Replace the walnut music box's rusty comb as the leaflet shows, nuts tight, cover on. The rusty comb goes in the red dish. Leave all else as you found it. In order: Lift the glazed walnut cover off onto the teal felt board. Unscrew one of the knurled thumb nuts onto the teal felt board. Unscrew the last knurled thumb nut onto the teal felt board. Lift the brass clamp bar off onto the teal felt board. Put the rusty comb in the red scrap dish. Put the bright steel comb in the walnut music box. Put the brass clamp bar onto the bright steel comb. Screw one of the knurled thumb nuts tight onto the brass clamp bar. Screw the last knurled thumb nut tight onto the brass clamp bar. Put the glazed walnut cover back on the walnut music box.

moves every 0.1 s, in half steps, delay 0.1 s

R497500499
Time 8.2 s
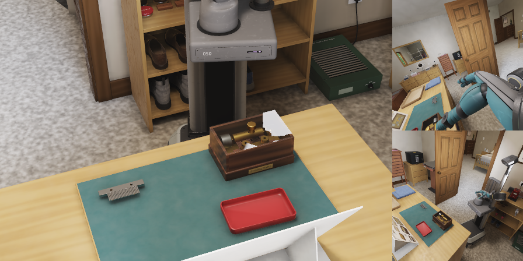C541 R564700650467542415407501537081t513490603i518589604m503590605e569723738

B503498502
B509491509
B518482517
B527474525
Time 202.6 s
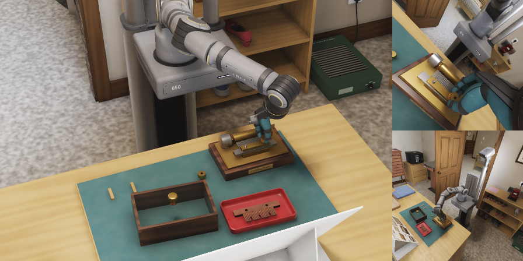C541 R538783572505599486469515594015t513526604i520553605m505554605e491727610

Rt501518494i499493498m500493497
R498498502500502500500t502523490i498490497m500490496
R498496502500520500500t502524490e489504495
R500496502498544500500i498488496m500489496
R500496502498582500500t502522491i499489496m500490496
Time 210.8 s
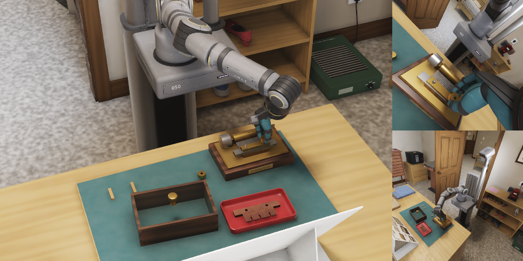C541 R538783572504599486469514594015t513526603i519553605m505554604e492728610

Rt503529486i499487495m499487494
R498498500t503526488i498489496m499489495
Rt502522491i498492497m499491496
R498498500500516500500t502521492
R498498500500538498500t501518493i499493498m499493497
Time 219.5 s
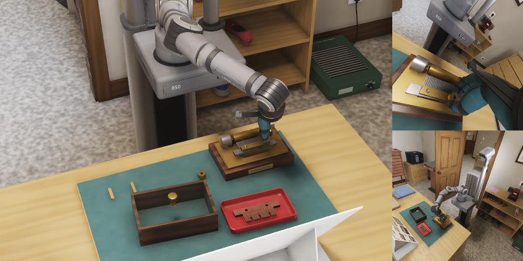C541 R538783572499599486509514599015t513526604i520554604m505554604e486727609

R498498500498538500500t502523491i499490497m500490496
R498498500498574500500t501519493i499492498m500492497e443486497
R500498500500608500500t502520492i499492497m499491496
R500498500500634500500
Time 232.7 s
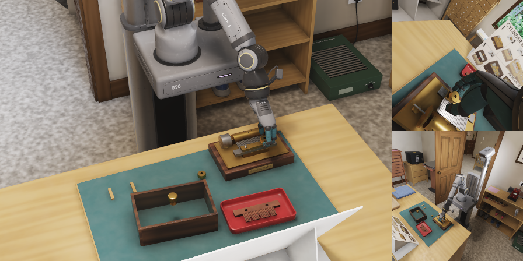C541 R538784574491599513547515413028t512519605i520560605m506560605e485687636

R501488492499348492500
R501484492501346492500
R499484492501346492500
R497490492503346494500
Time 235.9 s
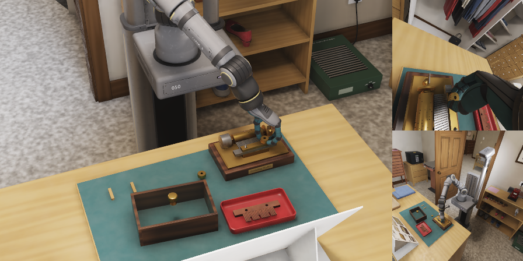C541 R538783573487599507587514453017t513526604i520554605m506556605e470695627

R495496495498600498500t500510497i499496499m499492497
R495494495498598500500t501516494i499492498m499488495e594472561
R496494497498598500500t501517494m500488495
R495492495496600501500t501514495
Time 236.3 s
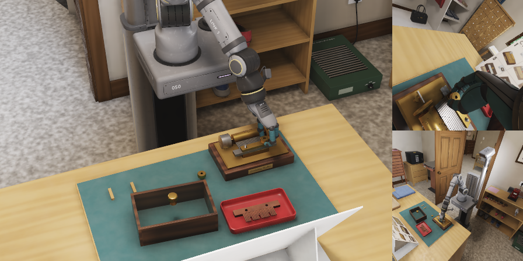C541 R538784573493599512550514414014t513528604i520553605m505556605e486687637

R493494495496606502500i499495498
R491494495496614502500t503511497i499496499m499491497
R492494497496622502500t503510497i499497499
R492494497497632504500t504508497i499498499m499492497
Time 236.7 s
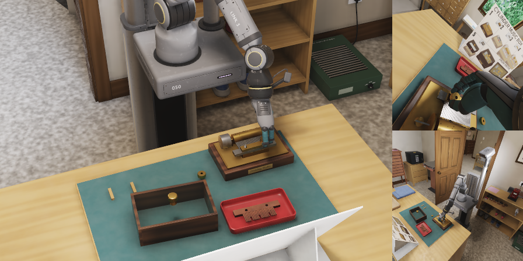C541 R539784573501599514498514401014t511528604i520551604m506557606e497687643

R492496499499640504500t504507498i499499500m499492497
R494496501499646504500t505505499i499499500m499496499
R498496502498650502500t505508498m499496499
R500498502498654502500t505510497i499497499e550576449
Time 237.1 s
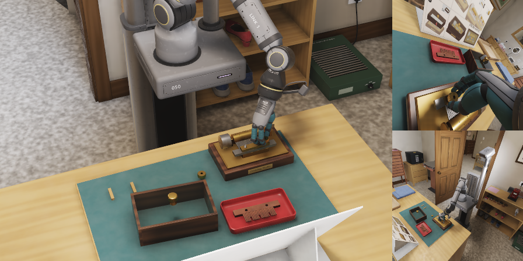C541 R538783572509599510432513427016t511525604i520553605m505553604e507692641

R500498502500656502500t505509498m500498499
R500500500500644502500t506508498
R498500502502622502500
R500502502502588502500t506510497i499496499m500496498
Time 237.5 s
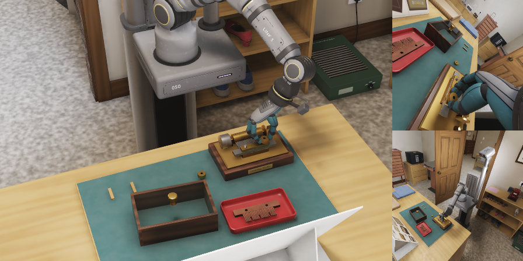C541 R538783572512599499401512500016t511525604i520554605m505554605e514704633

Rt504512497i499495499m500495498
R498502502502524500500t502506498i499498499m500497499
R498500502t501500500i499500500m500499500
Rt501499500i500501500m500501500
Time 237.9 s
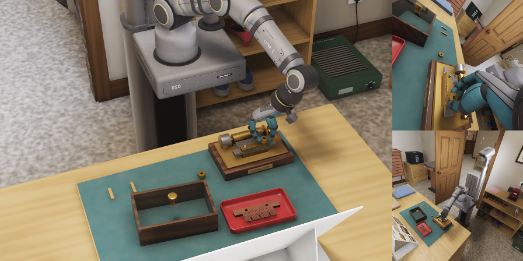C541 R538783572510599496407511536015t511526604i520553605m505554605e515711629

Rt501498500i500502500m500502500
Rt501498500i500502500m500503500
Rt501497500i500503500m500503500
Rt501496500i500504500m500503500
hold
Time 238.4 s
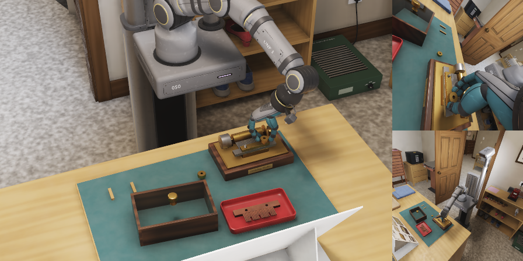C541 R538783573511599496408511538022t512522604i520557605m505557605e515711629

Rm500502500
Rt500498500
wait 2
R494474497500496500500
R485452494500490500500
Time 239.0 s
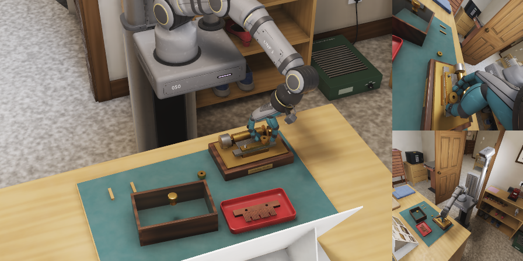C541 R538783573511599496408511537028t512519604i520560605m505560605e515711629

R468442488500470502500
R456446484500448502500
R449460482500432502500
R451468482500424502500
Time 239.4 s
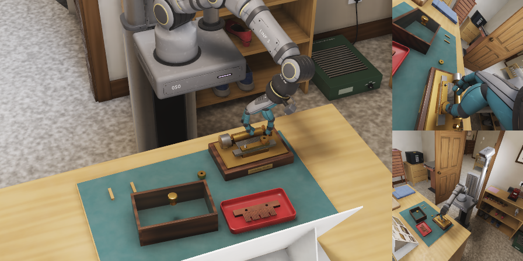C541 R532774570511599498402511516029t512518604i520560605m505560605e512703632

R452476484501422504500
R454482484499420504500
R453486482499420504500
R453488482499420504500
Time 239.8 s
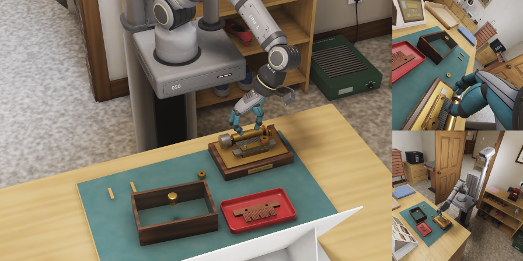C541 R526771568509600502403510480029t512518604i520560605m505560605e508696637

R451490482499420504500
R452492484499422504500
R452496484498422502500
R452500484498422502500
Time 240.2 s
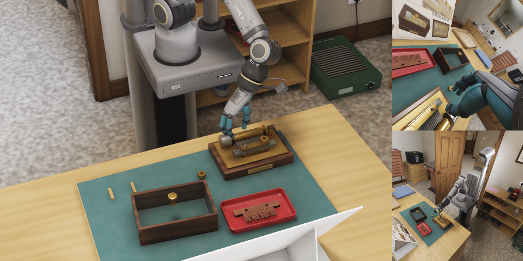C541 R519770565506600505420507441029t512518604i520560605m505560605e501688642

R451502482496420502500
R452506484496420502500
R452510484496420501500
R454514484496420501500
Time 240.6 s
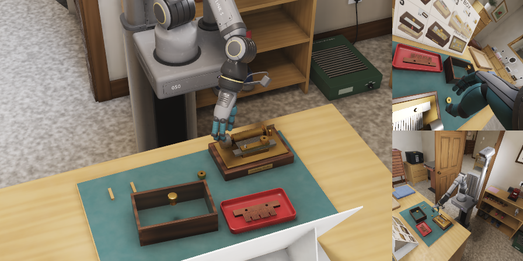C541 R511771563503600505452506413029t512518604i520560605m505560605e494683646

R456518484496422501500
R458522485496420501500
R460528487496420501500
R462532487496420501500
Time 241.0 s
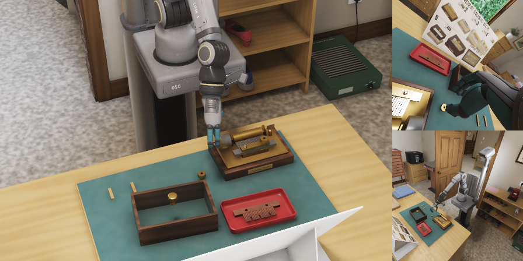C541 R505774561500600505493505400029t512518604i520560605m505560605e487681647

R464536486496422499500
R468540488496422499500
R474538487496420497500
R478538489495420495500
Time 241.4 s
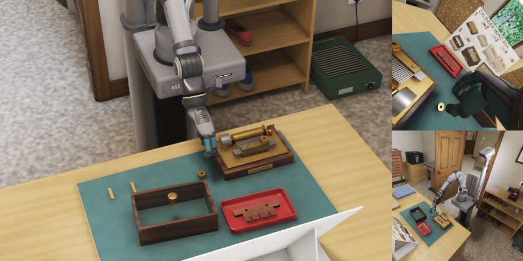C541 R499781559498600504534504406029t512518604i520560605m505560605e473684641

R482540488495420495500e343594456
R485546490495422495500e360608459
R487554494495436495500
R491556495498452496500
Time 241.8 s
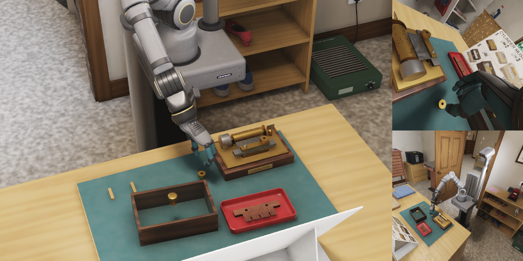C541 R497788558498600501570502429029t512518604i520560605m505560605e450696634

R496544499498472496500
R498526498500484498500
R500512500
R500504500500498500500
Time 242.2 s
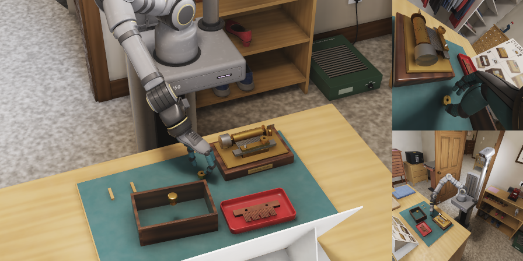C541 R496794558500600500581500441029t512518604i520560605m505560605e441707630

hold
hold
R500516500
R500530500
R500536500
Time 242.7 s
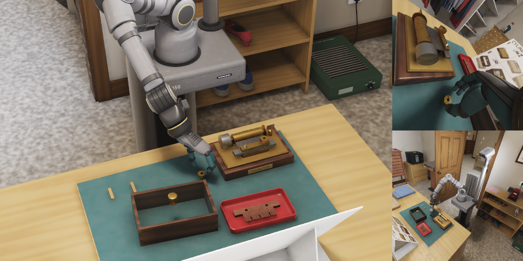C541 R496795558500600500581500442029t512518604i520560605m505560605e441708629

R500534500
R500522500
hold
hold
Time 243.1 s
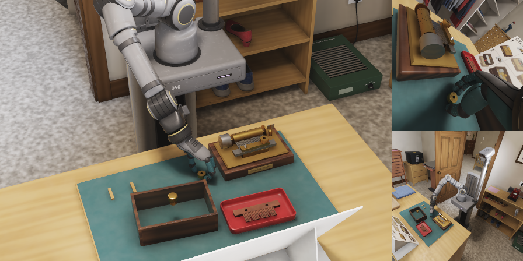C541 R496800558500600500581500442029t512518604i520560605m505560605e441710628

Rt501502500i500498500m500498500
Rt501505500i500496500m500496500
R500500500i500496500
Rt500504500i500496500m500496500
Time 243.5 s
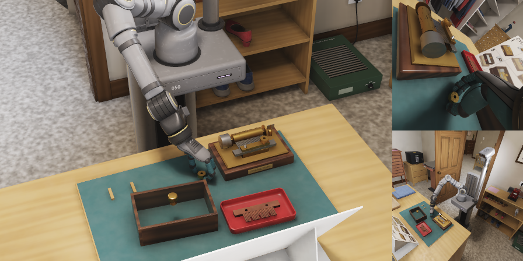C541 R496801558500600500581500442022t513522604i520556605m505557605e441711627

Rt500503500i500497500m500497500
Rt500509498i499495499m500496499
Rt502524491i498488496m499489496
Rt505536481i497482492m499483491
Rt504532484i497483493m499484492
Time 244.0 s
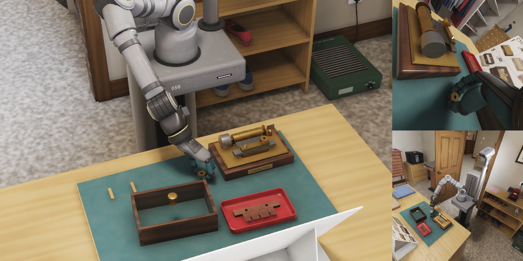C541 R496801558500600500581500442015t513526604i520554605m505554605e441711627

Rt504529486m499485493
Rt503525488i498485494m499486494
Rt502521491i499488496m500490496
Rt501517494i499490497m501493497
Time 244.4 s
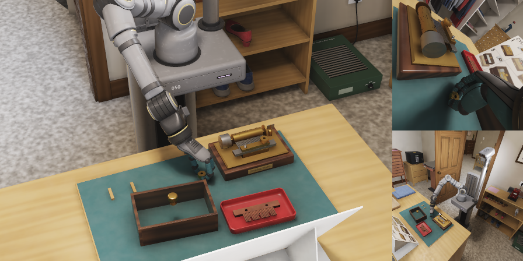C541 R496801558500600500581500442013t514527603i519553605m503552604e441711627

Rt500513496i499492498m501494498
Rt499509497i499494498m501496498
Rt499507498i499495499m501497499
Rt499505498i499497499m501498499
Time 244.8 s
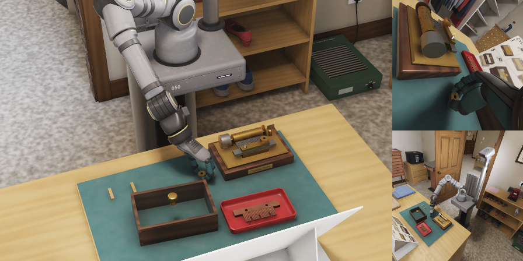C541 R496801558500600500581500442014t513526604i520553605m505553604e441711627

R500490500t500507498i499496499m500496499
R500478500t500510497i499494498m500495498
R502456500502490500500t501515495i499492497m500493497
R504434499502476500500t502518494i499491497m500492497
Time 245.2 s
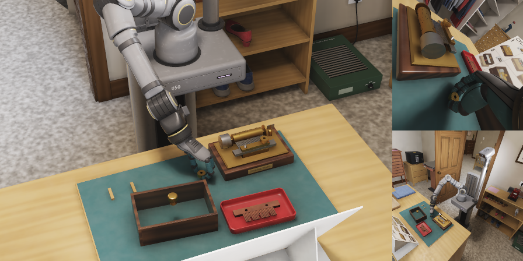C541 R496799558500600500581500442015t512526604i520553605m505553605e441709628

R506422501500456500500t502519494m500491497
R510416503500440500500t502519493i499491497
R519418506500428500500t502517494
R525420507502424500500t502514495i498493498m499493497
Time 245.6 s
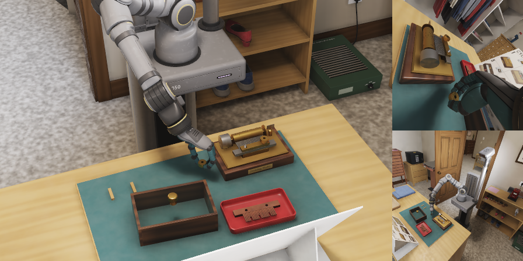C541 R497789558500600500591500458014t512527604i520553605m506553605e439710629

R536428512502422500500t502512496i498494498m499494497
R546436514502420498500t502510497i499495499m500495498
R557448519502420498500t501509498m500495498
R565462522502420498500
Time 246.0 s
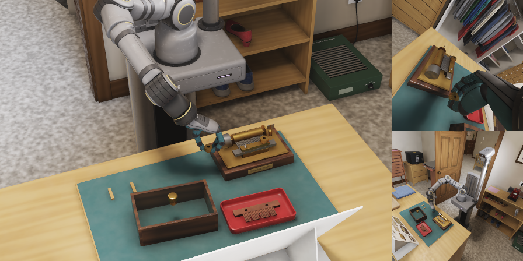C541 R502777559500600500600500498014t513526604i520553605m505553605e441714625

R572480525500420500500
R576494527500420500500t501508498i499496499m500496499
R578510526500420500500t501506498i499497499m500497499
R578524526500424500500t500505498m500498499
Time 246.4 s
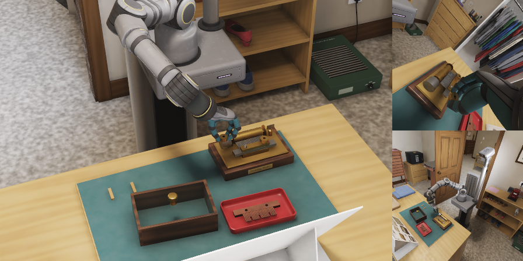C541 R512773563500600500592500540015t513526604i521553605m505553605e451718617

R568536524500438500500t500504499i499498499
R553544517500458500500t500505499i499497499
R532536512t501510498i499495499m500496499
R517522506500490500500t502516495i499493498m500493497
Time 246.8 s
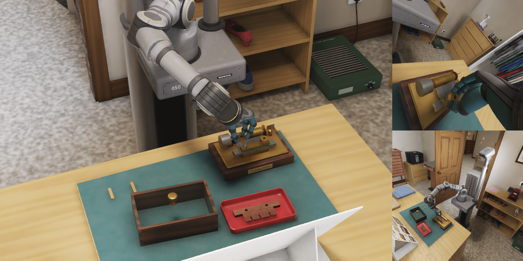C541 R523777567500600501572499570016t513525604i520553605m505553605e463724611

hold
R502502502t501513496m500493498
Rt501510497i499494498m500494498
Rt500509498i499494499m500495499
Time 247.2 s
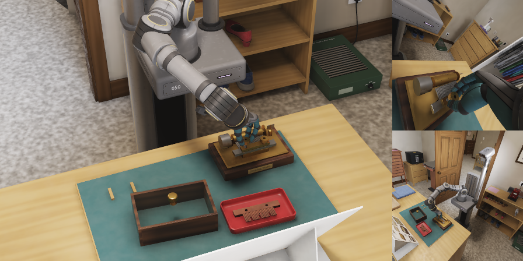C541 R525780567500600501569499573014t513526604i520553605m505553605e465725610

Rt500507498i499496499m500496498
R498500500500500498500t500506499m500497499
R496502501499500496500t500505499i499497499
R496506501t500504499i499498499m500498499
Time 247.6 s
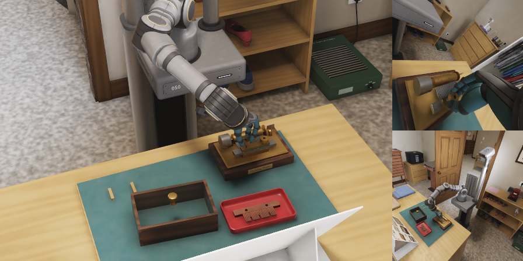C541 R525780567500600501569499573015t513525604i520553605m506553605e465725610

R498508500t501503499i500499500
R498510500m500499500
R500510500
Rt500505499i499497499m500498499
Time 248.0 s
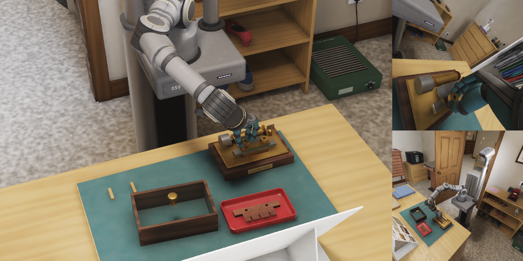C541 R525782567502600500569498573016t513524604i520553606m506554605e464726610

hold
hold
R498500498501524504500t500506499i499496499m500497499e477494507
R498500498499550506500t500507498m500496499
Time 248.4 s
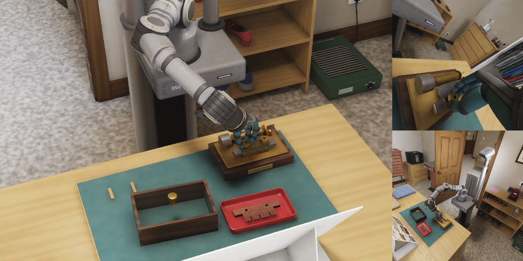C541 R525783568502600500569498573016t513525604i520553605m506554605e464726610

R498500500495588511500t501508498i499495499
R500500500496616513500t501506499
R500500500496634515500t501505499i500496499
R500500500498642512500t500504499m499497499
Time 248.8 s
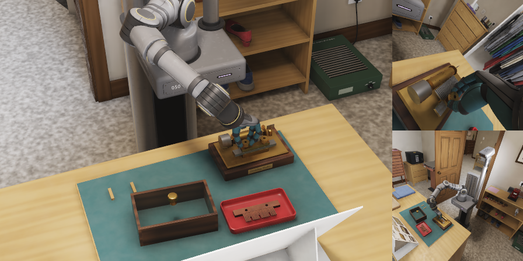C541 R525783568496600499590504543015t513526604i520554606m506554605e456720614

R498500500500640512500t500504499i500497499
R498502498501634510500t500503499i499498499m500498499
R496502499503624506500m500499500
R496500499502616504500t501502499i499499500
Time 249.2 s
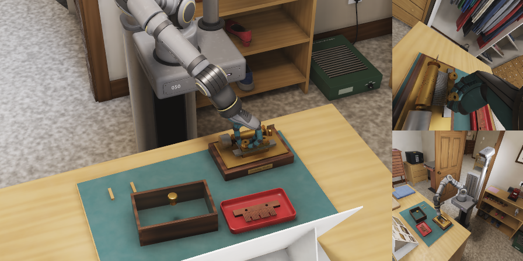C541 R525783568489599504595512471016t512525605i521553605m505553605e457702624

R496500499500608502500t502505499i500498500m500498500
R496498499500604502500t502509498i499495499m500495498
R496496499498598500500t502511497i499493498m500493498
R496496499498596500500e597472550
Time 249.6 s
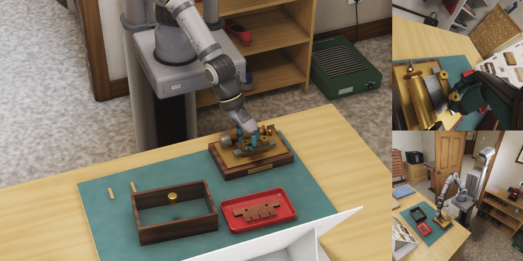C541 R525783568492599512557515419015t513526604i520554606m505554605e477687635

R496494499498596500500t501508498i499494499m500495499
R496496499498598500500t501507498
R498496498498604502500t501506499i499495499m500496499
R498496498498610502500t501504499i499496499m500497499
